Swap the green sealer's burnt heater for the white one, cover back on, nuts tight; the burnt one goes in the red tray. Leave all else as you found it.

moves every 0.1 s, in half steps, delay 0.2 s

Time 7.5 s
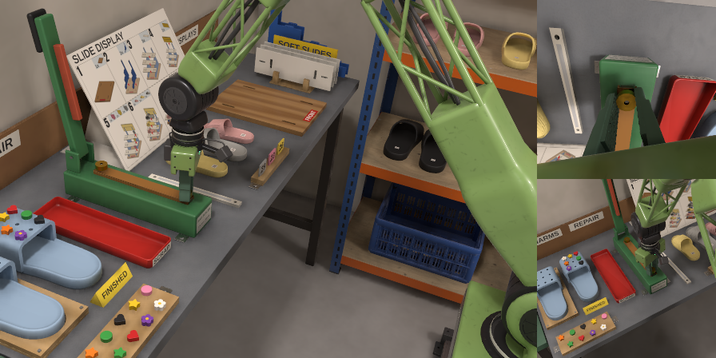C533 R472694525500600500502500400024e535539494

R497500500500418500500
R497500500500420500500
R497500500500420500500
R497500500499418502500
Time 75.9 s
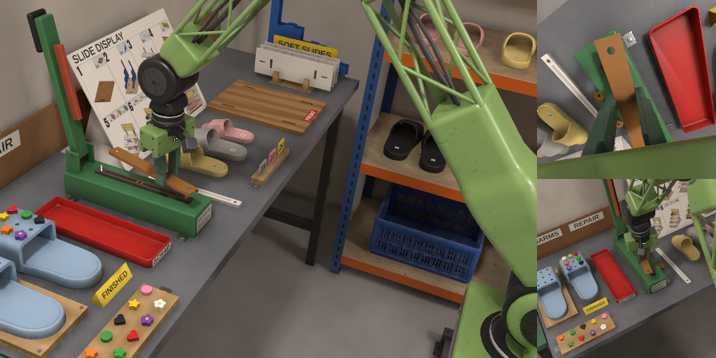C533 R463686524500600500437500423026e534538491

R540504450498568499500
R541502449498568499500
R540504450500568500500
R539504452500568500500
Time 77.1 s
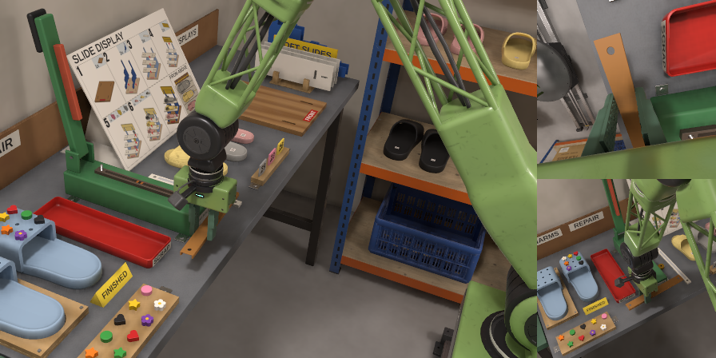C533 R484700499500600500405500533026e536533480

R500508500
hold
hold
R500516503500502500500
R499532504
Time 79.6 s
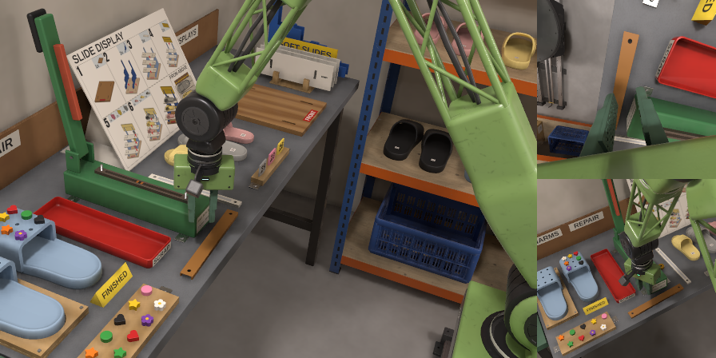C533 R482689502500600500402500481028e542529479

R440502572500430500500
R441500571500432500500
R442504569502434501500
R448512561502440501500
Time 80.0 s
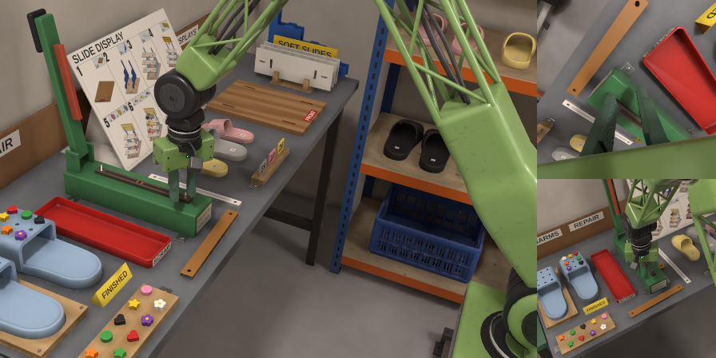C533 R468687519500600500428500430028e535536489

R458526549502452501500
R475540529500472500500
R491542508
R500532500
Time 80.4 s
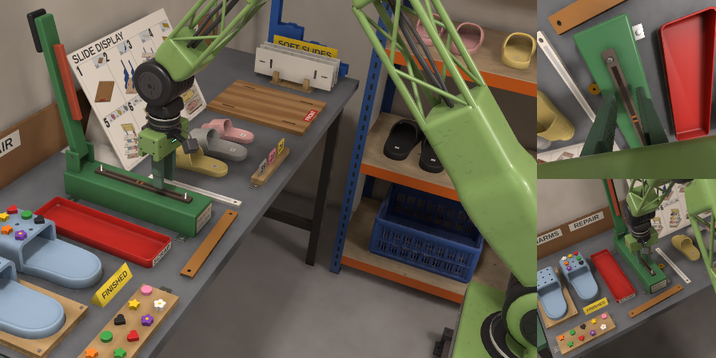C533 R458691531500600500461500408028e529544496

R500518500502500501486
hold
R501502498
hold
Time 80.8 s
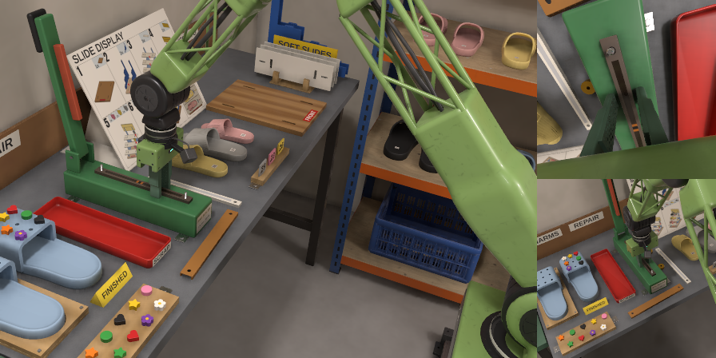C533 R458697531500600500463500407027e526547497

hold
R498500499500500500495
hold
hold
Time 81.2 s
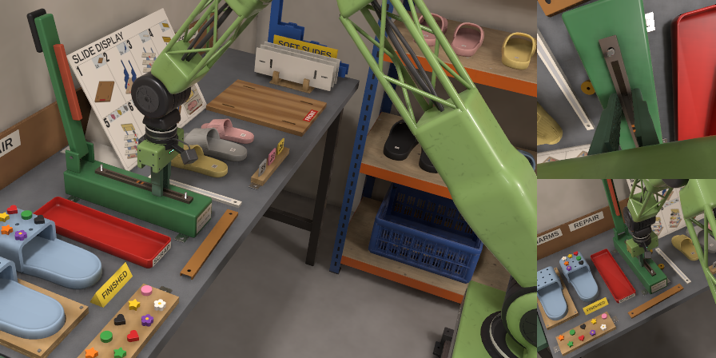C533 R458697531500600500463500407017e526546497

hold
R500478500500500500490
R498454499
R492442487
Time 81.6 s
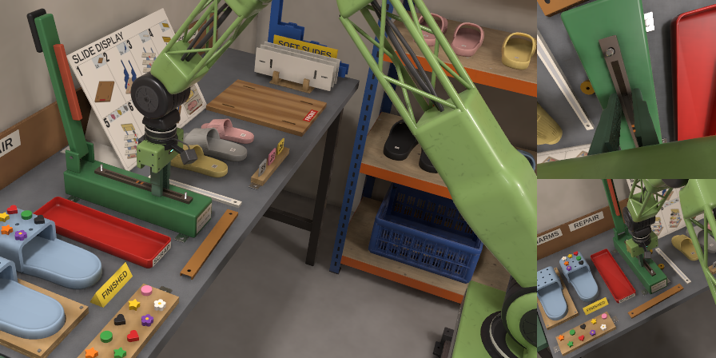C533 R458697531500600500463500407017e526546497

R480450470
R462470441500502500500
R447492417
R439514406
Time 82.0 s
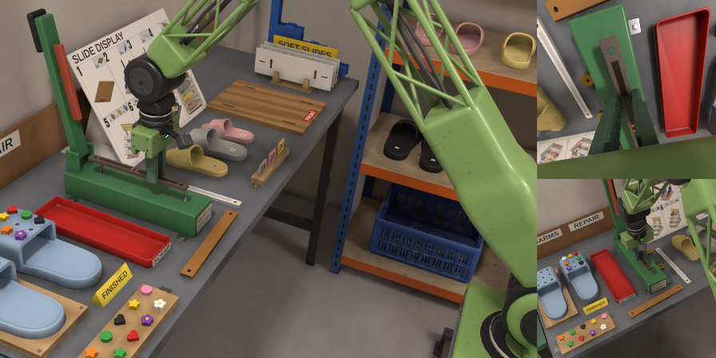C533 R455686526500600500463500407017e530542493

R442526411
R457552435
R473580462
R489578484
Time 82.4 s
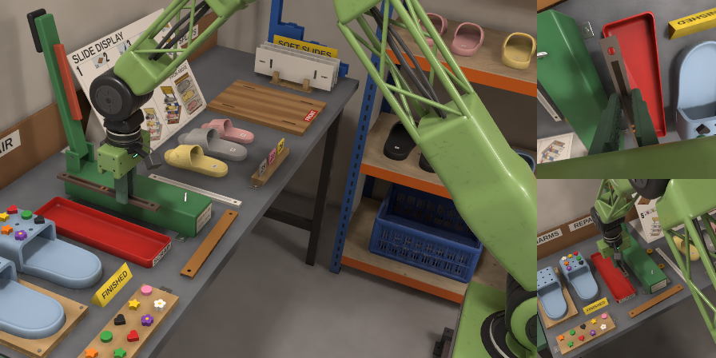C533 R443689507500600501462500408017e523544482

R498556496
R500528500
R500512500500502500500
hold
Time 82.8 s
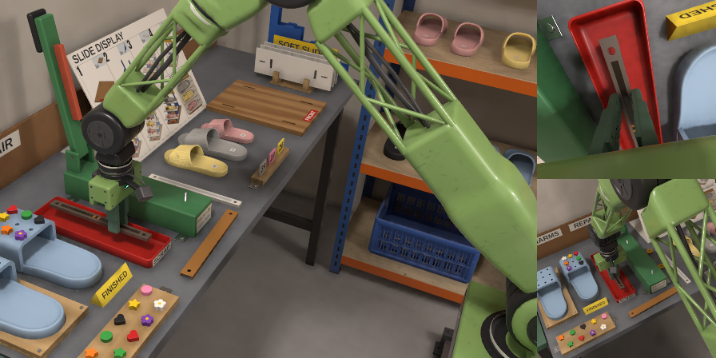C533 R441704504500600500462500408017e514552481

hold
R499516502
R498530503
R498534503
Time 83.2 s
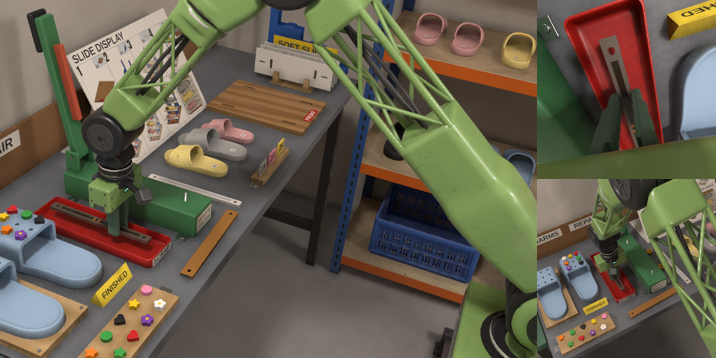C533 R441704504500600500461500408017e513553482

R500524500
R500514500
hold
hold
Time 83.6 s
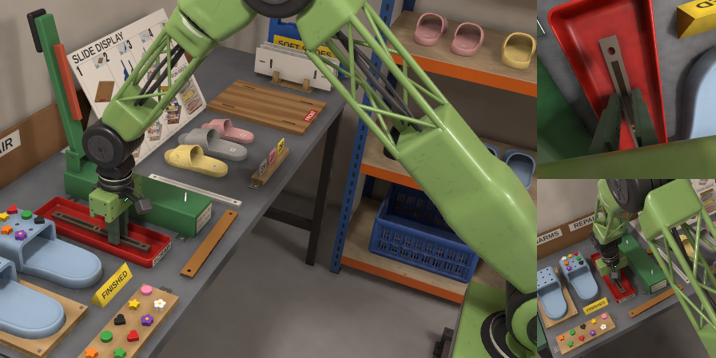C533 R440711505500600500461500408017e510557483

hold
R500500500500500500510
R500500500500500500509
hold
hold
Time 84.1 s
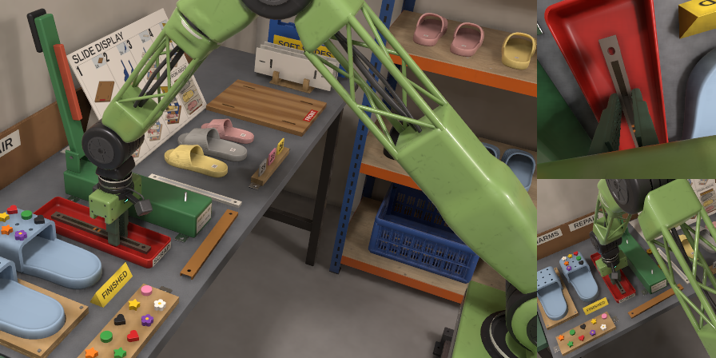C533 R440711505500600500461500408020e509557483

R500486500
R500462500
R500434500
R502416501
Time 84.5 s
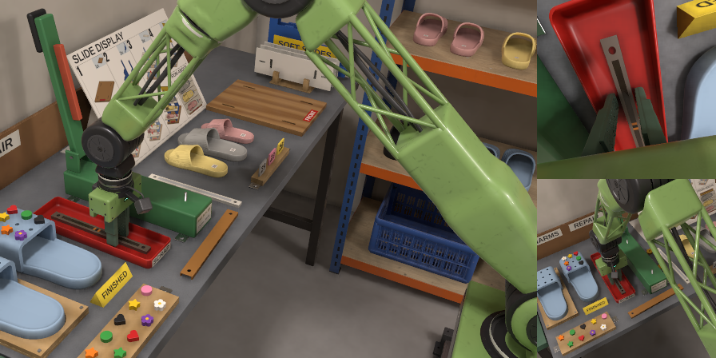C533 R440709505500600500461500408026e510557483

R515412514500498500505
R536426532
R556452552
R566478565
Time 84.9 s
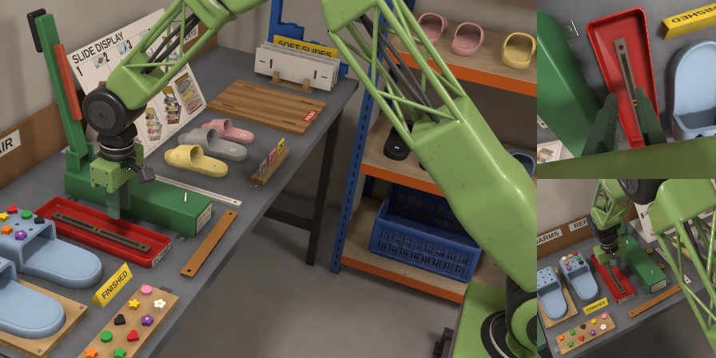C533 R442692507500600500462500408030e519548481

R572496570
R574502571
R577500571
R574500571
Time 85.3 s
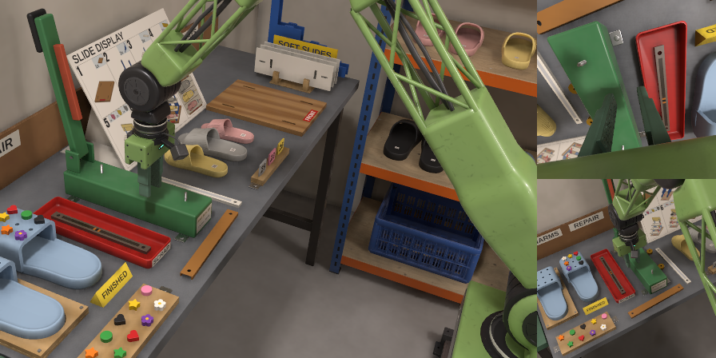C533 R457687520500600500462500408031e529541487

R574500571
R575500570
R574504571500498500500
R572512570
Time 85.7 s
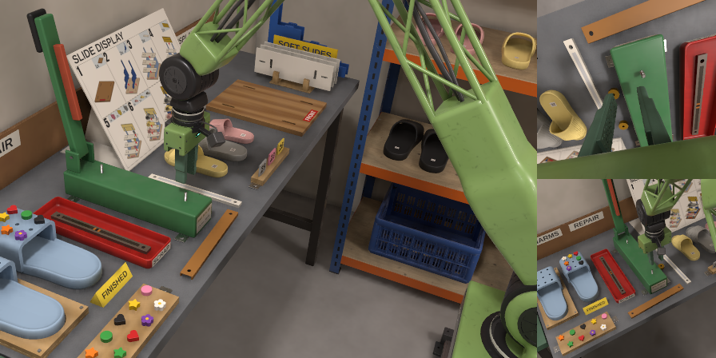C533 R473687535500600500462500408031e538537497

R559534558
R537562533
R515574516
R505562506
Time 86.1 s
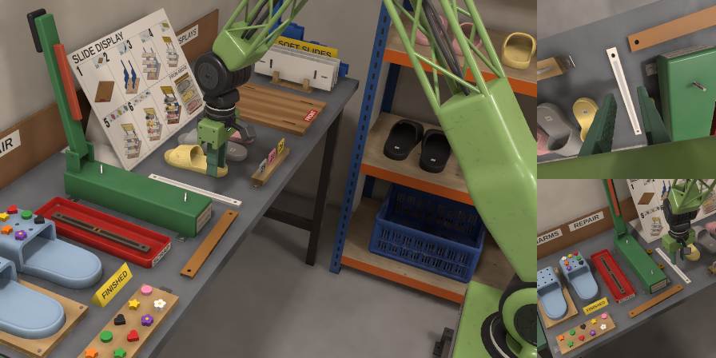C533 R487692549499600500463499407031e545537506

R503536502
R500514500
hold
hold
